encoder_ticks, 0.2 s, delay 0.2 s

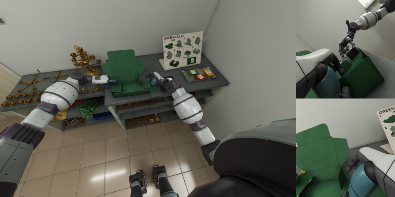R joints 20 21 -8 108 42 -44 38, 698 -138 97, 28 74 -61, 96 -25 14, 53, tips 22 8 153, 21 108 155, 8 55 93. L joints 62 35 -54 64 128 -66 -104, 759 127 60, 16 -54 -83, 15 84 -52, 19, tips 24 -30 134, 25 -85 135, 8 -54 92. Torso joints 530. Base. Camera 144 -17 694, 54 -13 -83, -24 -97 0
2271,2284,1959,3272,2526,1542,2478,53,22,8,153,21,108,155,8,55,93,2749,2447,1436,2774,3499,1295,863,19,24,-30,134,25,-85,135,8,-54,92,530,0,0,2048

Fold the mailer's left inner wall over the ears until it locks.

2260,2243,1992,3273,2514,1501,2566,53,22,8,154,21,108,154,8,55,93,2749,2445,1436,2770,3499,1294,861,18,24,-31,134,25,-84,135,8,-54,93,530,0,0,2048
